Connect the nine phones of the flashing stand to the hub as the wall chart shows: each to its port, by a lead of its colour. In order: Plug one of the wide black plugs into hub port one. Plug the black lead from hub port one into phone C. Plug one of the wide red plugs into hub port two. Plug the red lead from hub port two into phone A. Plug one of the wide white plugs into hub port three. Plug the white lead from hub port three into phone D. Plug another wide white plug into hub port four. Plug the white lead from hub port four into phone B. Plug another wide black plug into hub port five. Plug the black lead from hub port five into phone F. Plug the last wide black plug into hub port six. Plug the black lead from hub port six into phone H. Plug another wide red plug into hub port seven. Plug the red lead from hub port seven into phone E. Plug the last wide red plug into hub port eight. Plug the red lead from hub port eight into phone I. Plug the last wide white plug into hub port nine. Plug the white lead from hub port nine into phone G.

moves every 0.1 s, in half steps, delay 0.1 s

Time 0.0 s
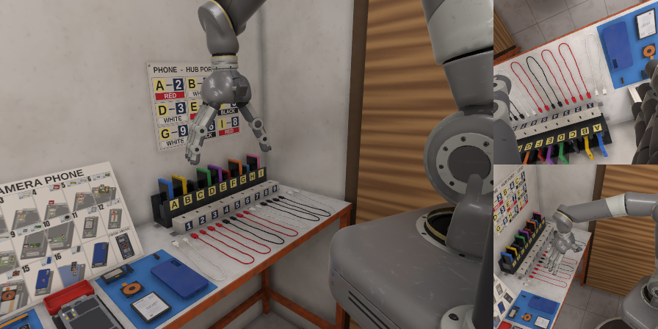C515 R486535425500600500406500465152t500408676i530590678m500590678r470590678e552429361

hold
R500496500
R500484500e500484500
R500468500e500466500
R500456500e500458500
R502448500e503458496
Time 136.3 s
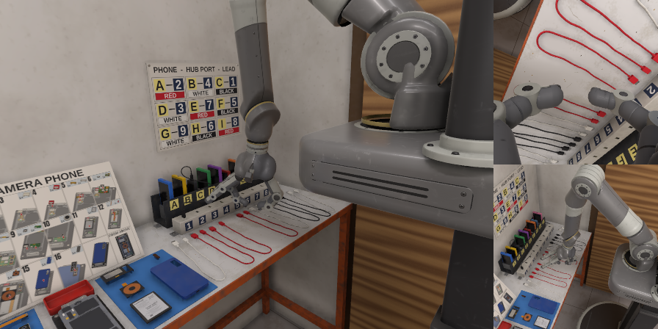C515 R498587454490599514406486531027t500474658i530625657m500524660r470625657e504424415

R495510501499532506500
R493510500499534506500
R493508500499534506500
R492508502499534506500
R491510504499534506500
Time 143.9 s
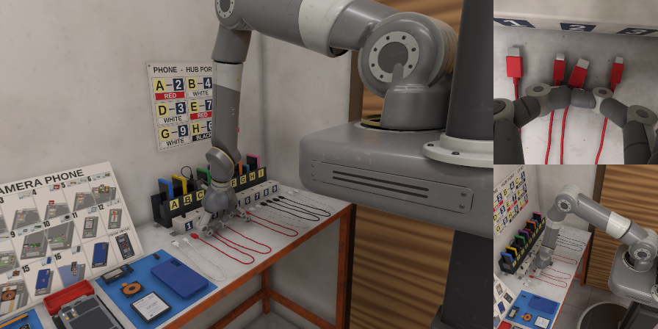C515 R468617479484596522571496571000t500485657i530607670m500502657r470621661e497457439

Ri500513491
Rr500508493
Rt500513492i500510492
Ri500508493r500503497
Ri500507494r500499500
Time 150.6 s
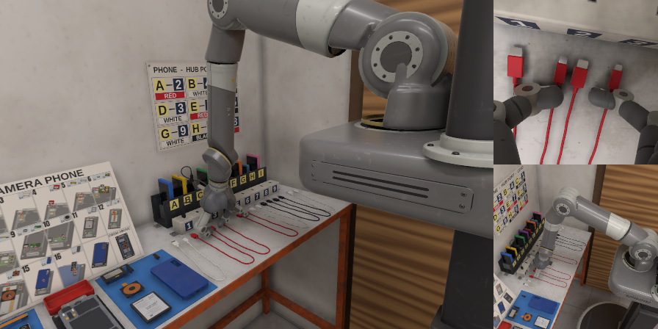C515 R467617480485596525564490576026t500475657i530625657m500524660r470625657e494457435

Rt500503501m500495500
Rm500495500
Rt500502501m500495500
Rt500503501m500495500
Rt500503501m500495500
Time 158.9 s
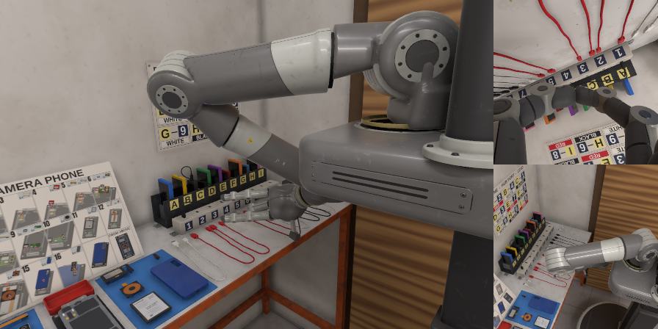C515 R504595457442553561419463455000t500488659i530626655m500507662r470626655e467500398

R518506490527482486500
R516504489526484488500
R511502493516490493500
hold
R501500503502500501500
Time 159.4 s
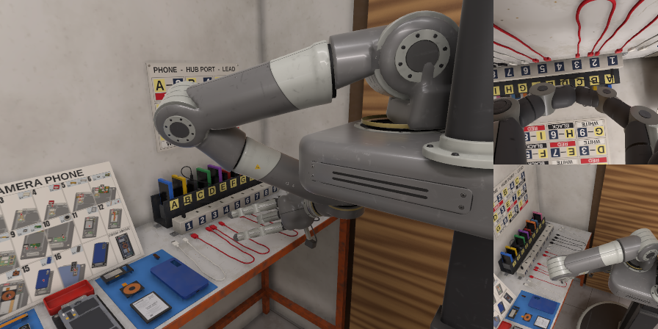C515 R508596454438546563424485436000t500488659i530626655m500507662r470626655e468512397

R499500502
hold
hold
Re503486525
Re512472558
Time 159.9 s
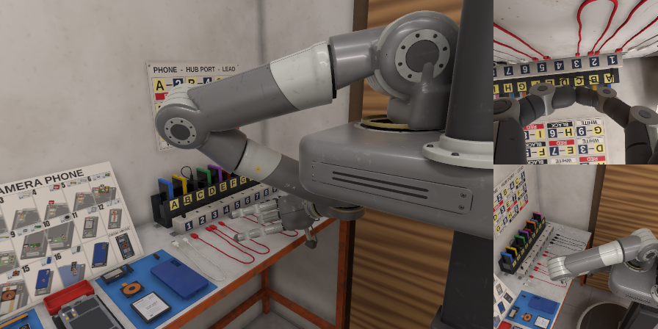C515 R508596454438546564424486436000t500488659i530626655m500507662r470626655e468513397

Re515468568
Re521468571
Re527470572
Re528472566
Re527472560
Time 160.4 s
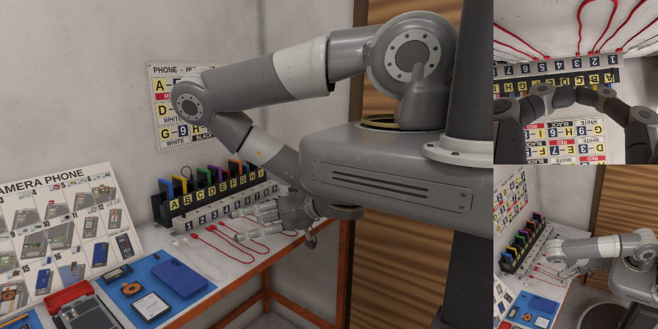C515 R508596454438545564424486437000t500488659i530626655m500507662r470626655e473505415

Re532476559
Re533476557
Re534474556
Re536478552
Re538482549
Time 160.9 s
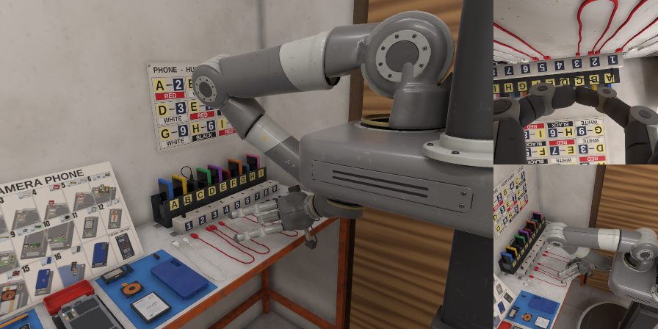C515 R508596455438545564424486437000t500488659i530626655m500507662r470626655e482497431

Re537484543
Re538484542
Re538486542
Re538488537
Re541484536
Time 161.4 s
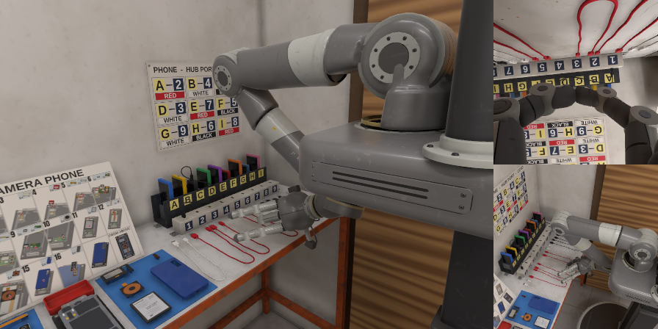C515 R508596455438545564424486437000t500488659i530626655m500507662r470626655e493493444

Re540488534
hold
Re541490529
Re553484539
Re547488531
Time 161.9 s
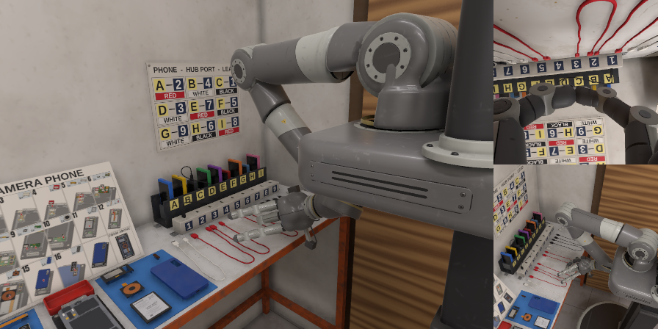C515 R508597454438545564424486437000t500488659i530626655m500507662r470626655e504490453

Re545490527
Re546494525
Re544490524
Re540494519
Re541492520
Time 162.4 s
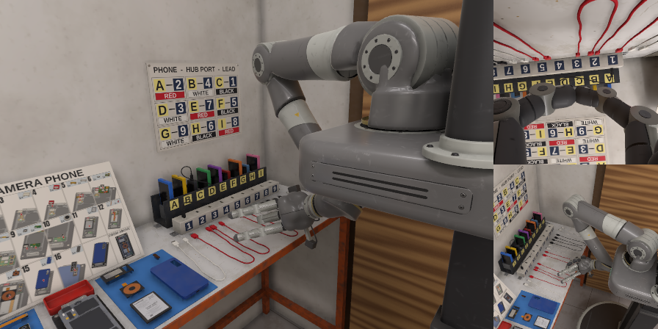C515 R508596455438545564424486437000t500488659i530626655m500507662r470626655e517487461

Re546492521
Re547494519
Re545498515
Re545496515
Re549494515
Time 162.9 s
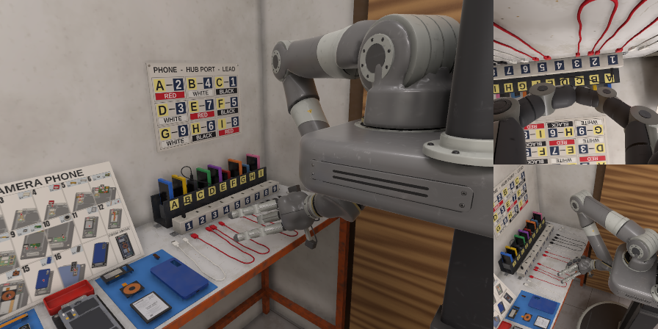C515 R508596454438546564424486437000t500488659i530626655m500507662r470626655e530486466

Re547498512
Re545498511
Re548498510
Re549500508
Re550502507
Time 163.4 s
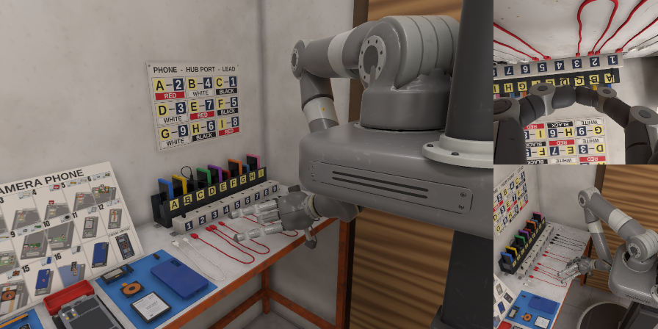C515 R508596455438546564424486437000t500488659i530626655m500507662r470626655e544486470

Re554500507
R504500498507496497500e542512504
R514504492518488490500
R520508486524486487500
R524508479523488488500
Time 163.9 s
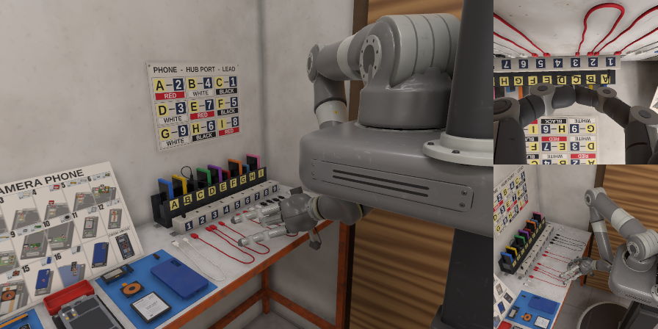C515 R510597453437543564427496431000t500488659i530626655m500507662r470626655e555489471

R535514469517490491500
R543518460512494496500
R545526457507496497500
R543536460500498496500
R533550468496500495500e527554490
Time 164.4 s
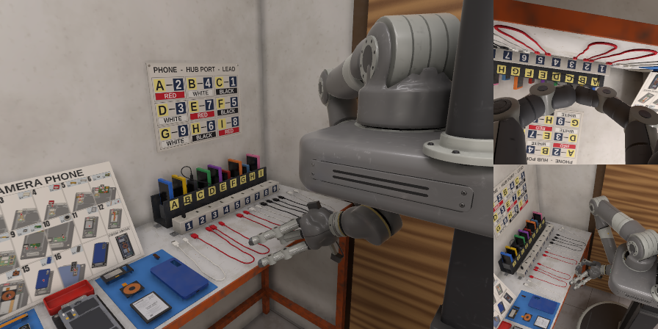C515 R521602444435540565432509427000t500488659i530626655m500507662r470626655e563505470

R517560480494500494500e510546492
R506570494492500490500
R498578503488500488500
R493582508487500487500
R490582508487500487500
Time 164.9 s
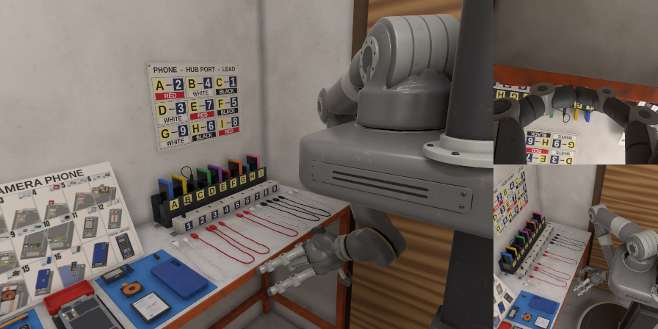C515 R524622441438549562433509426000t500488659i530626655m500507662r470626655e562517468

R490576508487502487500
R492566509488502488500
R494552506489500491500
R496534502492500493500
R499518502
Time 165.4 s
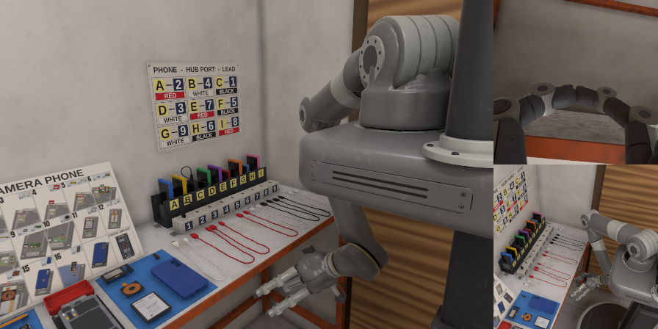C515 R522640443443560557434508426000t500488659i530626655m500507662r470626655e549523466

hold
hold
R500500500
hold
R500504500
R500516500e496514500
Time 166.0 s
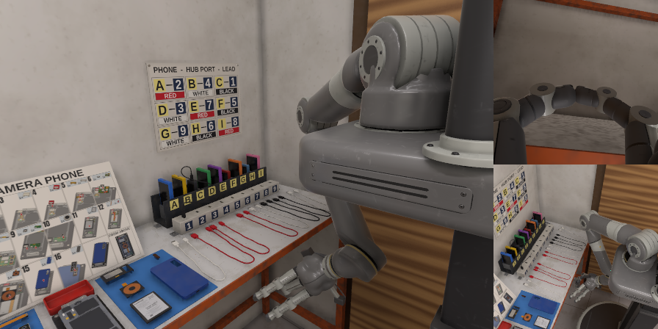C515 R522642443444561556434508426000t500488659i530626655m500507662r470626655e547523465

R500534500e496532500
R498544499e498542499
R498544499e498542499
R500540500e500538500
R500530500e501530503
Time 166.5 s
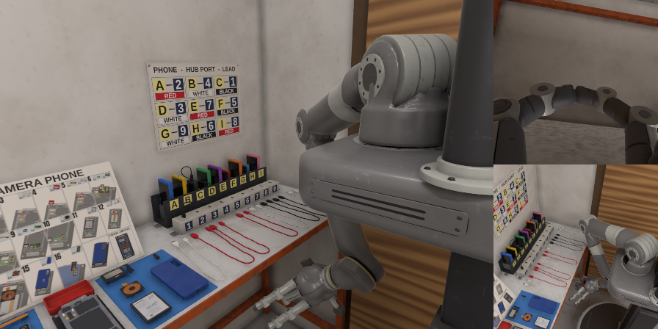C515 R521651443444561556434508426000t500488659i530626655m500507662r470626655e546532465

R500514500e501516505
hold
hold
hold
hold
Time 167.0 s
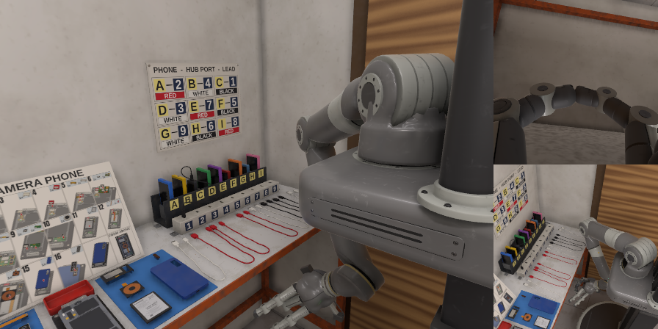C515 R521655443444561556434508426000t500488659i530626655m500507662r470626655e547536465

R499508502
R498518503
R496528507498500499500
R494534506
R494530506
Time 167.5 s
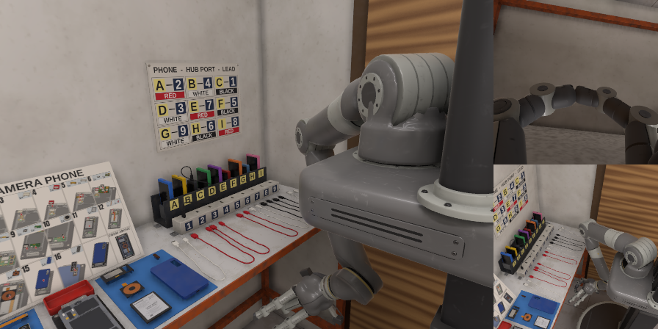C515 R521659444444561556434508426000t500488659i530626655m500507662r470626655e545539464

R497520505
R499510502
hold
hold
hold
R503488499
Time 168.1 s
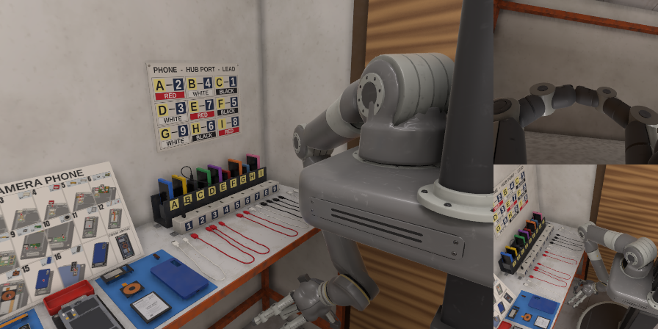C515 R520664445445562556434508426000t500488659i530626655m500507662r470626655e544541463

R504472498
R504458498
R505448496
R506442494
R506442494
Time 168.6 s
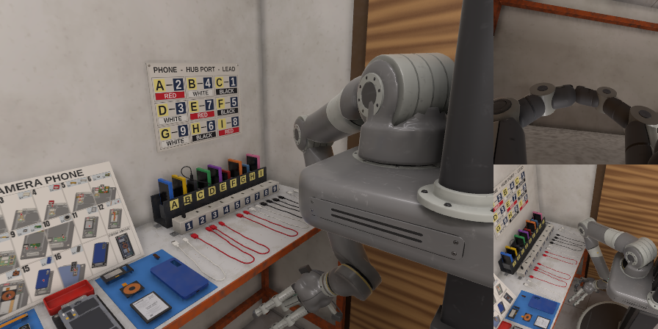C515 R521655444445562556434508426000t500488659i530626655m500507662r470626655e545535465

R505442496
R503444495
R503456495
R502468497
R500484500
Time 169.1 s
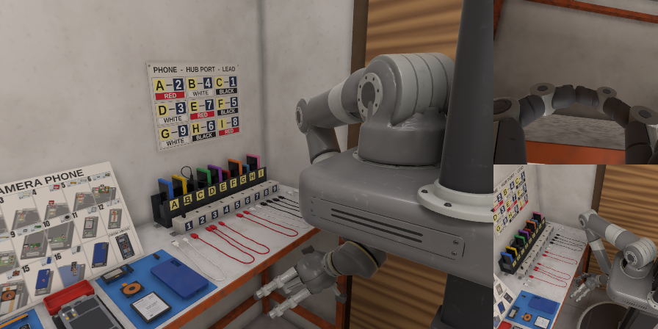C515 R522640442445562556434508426000t500488659i530626655m500507662r470626655e547523469

R500496500
hold
hold
hold
R500492500e502492501
R500476500e502476501
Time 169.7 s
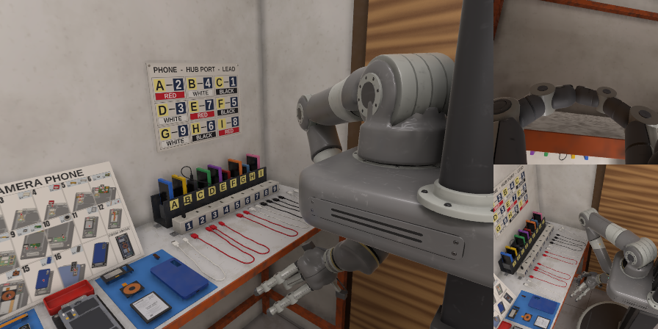C515 R522637442445562556434508426000t500488659i530626655m500507662r470626655e548522469

R500460500e500462500
R500452500e499452502
R500454500e500454500
R500458500e500458500
R501460498e500460500
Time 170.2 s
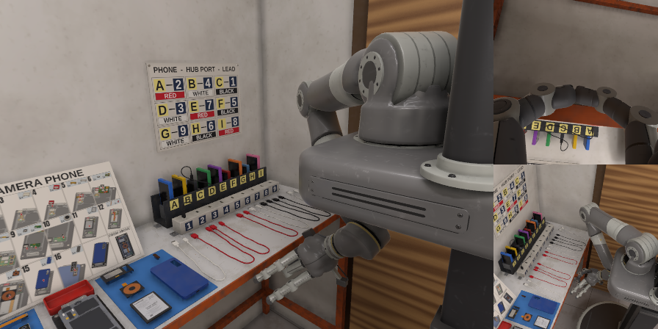C515 R522627442445562556434508426000t500488659i530626655m500507662r470626655e548511469

R500458500e500458500
R500458500e500458500
R500466500e501466498
R500482500e499480497
Re498494499
